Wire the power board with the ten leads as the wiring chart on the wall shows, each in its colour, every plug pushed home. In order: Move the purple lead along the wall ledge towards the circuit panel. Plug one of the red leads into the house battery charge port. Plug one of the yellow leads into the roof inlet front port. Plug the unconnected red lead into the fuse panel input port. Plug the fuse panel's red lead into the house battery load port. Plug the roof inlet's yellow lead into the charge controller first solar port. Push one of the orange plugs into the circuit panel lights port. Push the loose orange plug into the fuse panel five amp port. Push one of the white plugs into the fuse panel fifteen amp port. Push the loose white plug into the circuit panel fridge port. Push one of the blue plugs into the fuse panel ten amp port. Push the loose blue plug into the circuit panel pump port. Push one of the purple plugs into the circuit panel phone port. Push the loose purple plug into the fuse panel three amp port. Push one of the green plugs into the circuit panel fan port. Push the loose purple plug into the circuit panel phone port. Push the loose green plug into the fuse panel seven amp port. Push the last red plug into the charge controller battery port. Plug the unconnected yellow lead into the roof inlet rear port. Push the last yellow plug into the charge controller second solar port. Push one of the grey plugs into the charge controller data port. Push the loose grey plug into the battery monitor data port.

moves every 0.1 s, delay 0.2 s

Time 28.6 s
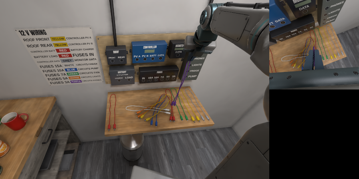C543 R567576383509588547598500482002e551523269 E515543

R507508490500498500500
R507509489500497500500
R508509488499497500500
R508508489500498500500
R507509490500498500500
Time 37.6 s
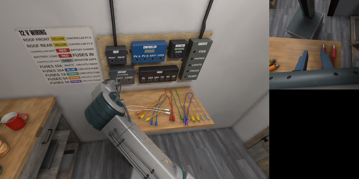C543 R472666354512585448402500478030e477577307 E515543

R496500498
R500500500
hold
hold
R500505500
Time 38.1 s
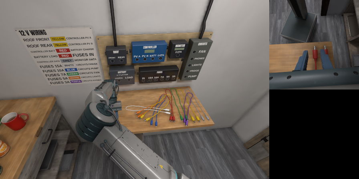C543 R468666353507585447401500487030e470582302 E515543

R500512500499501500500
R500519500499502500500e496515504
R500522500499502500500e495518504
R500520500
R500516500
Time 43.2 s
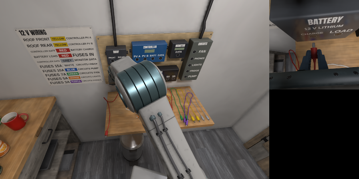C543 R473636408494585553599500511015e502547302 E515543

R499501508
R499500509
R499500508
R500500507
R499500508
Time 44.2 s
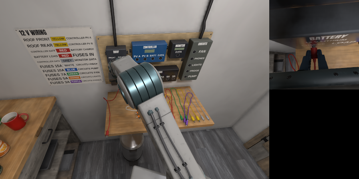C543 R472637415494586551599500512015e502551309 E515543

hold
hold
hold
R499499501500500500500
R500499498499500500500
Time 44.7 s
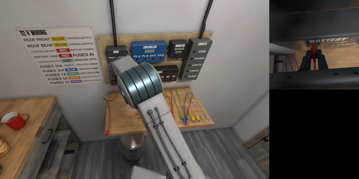C543 R472637416494585552599500511015e502552310 E515543

R500499497
hold
hold
hold
hold
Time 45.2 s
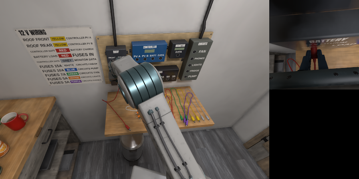C543 R472637415494586551599500512015e503552309 E515543

hold
R501499497500500500513
R500500499
hold
R500499500
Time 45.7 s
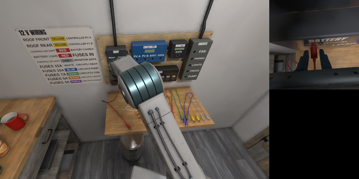C543 R473637415494586551599500512028e503552309 E515543

R501495496
R502489487
R503487479500499500503
R507490474500495500500
R512496472500489500500
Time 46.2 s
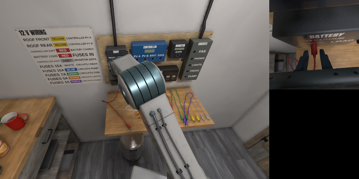C543 R473634412494586551599500512030e503549307 E515543

R519506473499480500500
R524514475499473500500e550483504
R527518478500469500500e554489509
R527520479501467500500e555496513
R527521479500467500500e554501515
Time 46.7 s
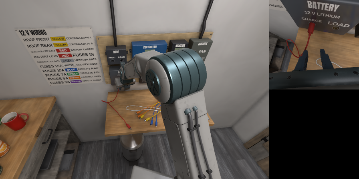C543 R481636398478586546590500544031e519539301 E515543

R528521479500467500500e553506516
R527521478500466501500e553511517
R528521478500466501500
R529522477500465501500
R531523476499463501500
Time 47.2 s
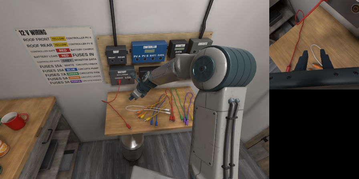C543 R496647386455586525548499588031e547539309 E515543

R532524476499463501500
R531524476500464501500
R529522477500466500500
R528521478500467500500
R523518482499473500500
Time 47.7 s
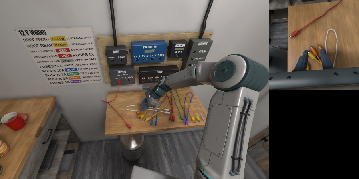C543 R512659373448585492483499599031e568550317 E515543

R516512488499482500500
R508506494500490500500
R503502497
hold
hold
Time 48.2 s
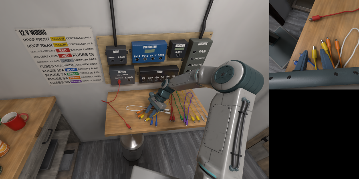C543 R521666366454584473449500586031e574558322 E515543

hold
R499507500501500498494
R499514500
R498520500501500498500e493506508
R499522501501501497500e493507509
R500519500e497508508
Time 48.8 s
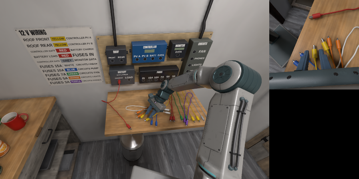C543 R521669366455586474449500586025e573559323 E515543

R501514500501500499500
R501508501
R500504500
hold
hold
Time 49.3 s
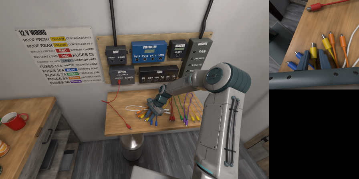C543 R521678366458587475449500586025e571562327 E515543

R500500500500500500475
hold
hold
hold
R500499500
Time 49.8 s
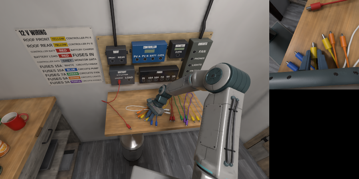C543 R521678366458587475449500586015e571563327 E515543

R500497500
R500494500
R500490500
R500487499
R500488499
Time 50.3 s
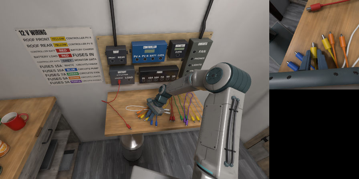C543 R521677366458587475449500586015e571562326 E515543

R500492500
R500496500
hold
hold
hold
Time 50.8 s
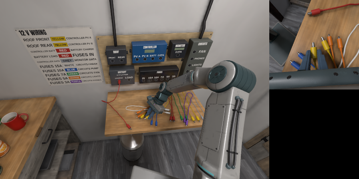C543 R521672366458587475449500586015e571559324 E515543

R500493500499501501500
R500483500499503502500
R500466499498506504500
R500452497497508506500
R501445497497509507500
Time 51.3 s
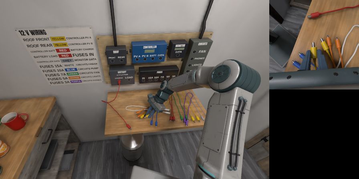C543 R521667366455586476452500588015e572557322 E515543

R501444498497509507500
R500444498497509507500
R500443498497510508500e497477469
R500439498497511509500
R499436498497512510500
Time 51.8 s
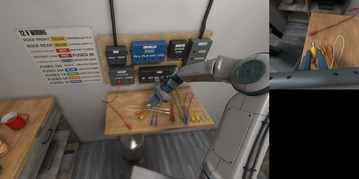C543 R521638365442579480468500595015e574544307 E515543

R499436498498513511500
R499438499498513512500
R499438499499513512500
R499438499499513512500
R499438499500513512500
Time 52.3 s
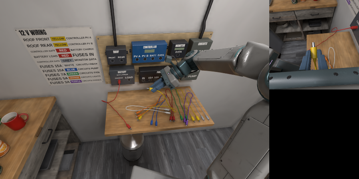C543 R521604364425566493491500600015e570533289 E515543

R499439499500513512500
R500439499501513511500
R499442499501513511500
R499456499501510508500
R500473500501506505500
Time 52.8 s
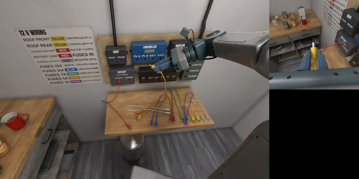C543 R520572364414550514516500599015e559525272 E515543

R501487501501503503500
hold
hold
hold
hold
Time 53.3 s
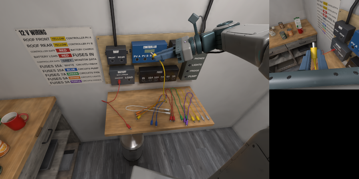C543 R520562363413544522524500597015e552523266 E515543

hold
hold
R502494500500501501500
R504485500500502502500
R506474499501504503500
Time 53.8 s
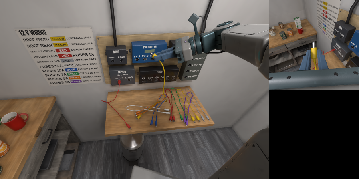C543 R520562363413544522524500597015e552523266 E515543

R508465498502507504500
R510459497502508505500
R510458497501507505500
R510457499502507505500
R510457498502508505500
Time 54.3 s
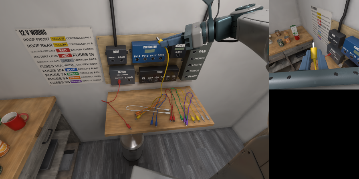C543 R524545363413537532534500594015e546522262 E515543

R508459496502508505500
R506462495502507504500
R505465496502506503500
R504467495501506503500
R504468495501506503500
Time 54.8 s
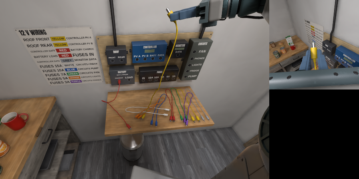C543 R528523361416530545547500588015e540522258 E515543

R504468495502506502500
R503469495502506502500
R503471495501506502500e491500499
R502472495501505502500
R502473496501505502500
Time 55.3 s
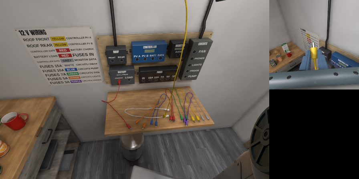C543 R530506358420525555557500582015e536522255 E515543

R502479496501504502500
R502487497501503501500
R501494499
hold
hold
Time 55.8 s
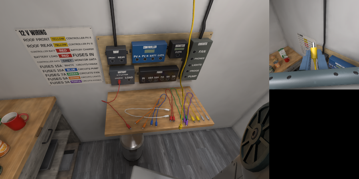C543 R531495356424523561563500578015e534522255 E515543

hold
hold
hold
hold
hold
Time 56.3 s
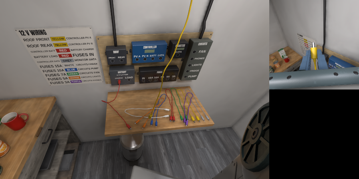C543 R531495356424522561563500578015e534522255 E515543

R500499500
hold
R500500500
hold
hold
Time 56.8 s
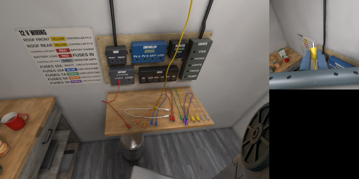C543 R531495356424523561563500578015e534522255 E515543

hold
hold
hold
hold
hold
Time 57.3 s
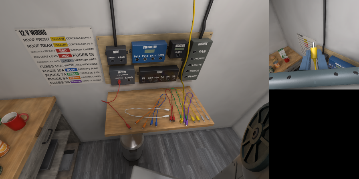C543 R531495356424523561563500578015e534522255 E515543

hold
hold
hold
hold
hold
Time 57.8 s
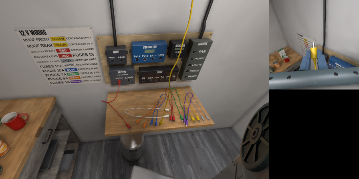C543 R531495356424523561563500578015e534522255 E515543

hold
hold
hold
hold
hold
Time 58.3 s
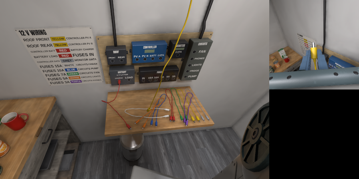C543 R531495356424523561563500578015e534522255 E515543

hold
hold
hold
hold
hold
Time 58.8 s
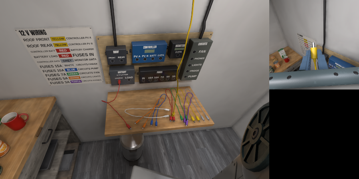C543 R531495356424523561563500578015e534522255 E515543

hold
hold
hold
hold
hold
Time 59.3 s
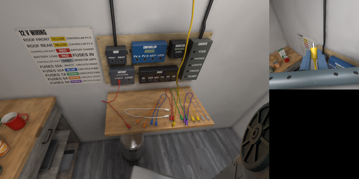C543 R531495356424523561563500578015e534522255 E515543

hold
hold
hold
hold
hold
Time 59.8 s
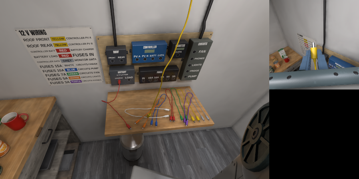C543 R531495356424523561563500578015e534522255 E515543

hold
hold
hold
hold
hold
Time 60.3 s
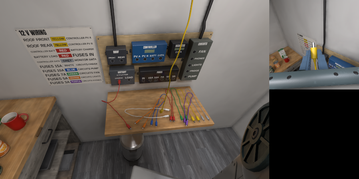C543 R531495356424523561563500578015e534522255 E515543

hold
hold
hold
hold
hold
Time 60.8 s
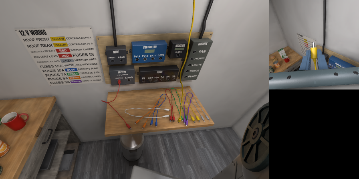C543 R531495356424523561563500578015e534522255 E515543

hold
hold
hold
hold
hold
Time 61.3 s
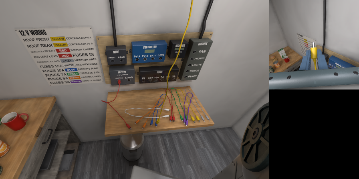C543 R531495356424523561563500578015e534522255 E515543

hold
hold
hold
hold
hold
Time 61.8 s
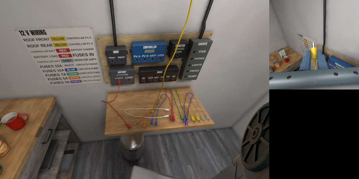C543 R531495356424523561563500578015e534522255 E515543

hold
hold
hold
hold
hold
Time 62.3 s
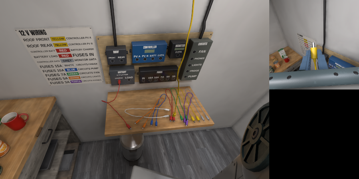C543 R531495356424523561563500578015e534522255 E515543

hold
hold
hold
hold
hold
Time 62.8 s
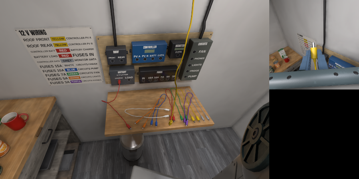C543 R531495356424523561563500578015e534522255 E515543

hold
hold
hold
hold
hold
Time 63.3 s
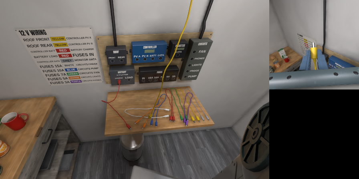C543 R531495356424523561563500578015e534522255 E515543

hold
hold
hold
hold
hold
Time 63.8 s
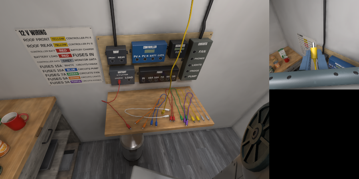C543 R531495356424523561563500578015e534522255 E515543

hold
hold
hold
hold
hold
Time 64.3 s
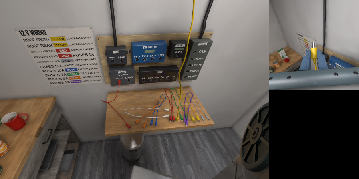C543 R531495356424523561563500578015e534522255 E515543

hold
hold
hold
hold
hold
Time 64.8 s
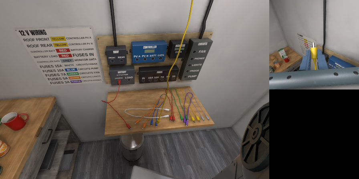C543 R531495356424523561563500578015e534522255 E515543

hold
hold
hold
hold
hold
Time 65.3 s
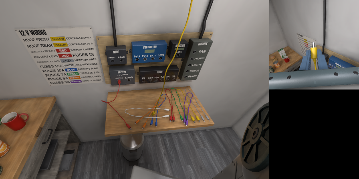C543 R531495356424523561563500578015e534522255 E515543

hold
hold
hold
hold
hold
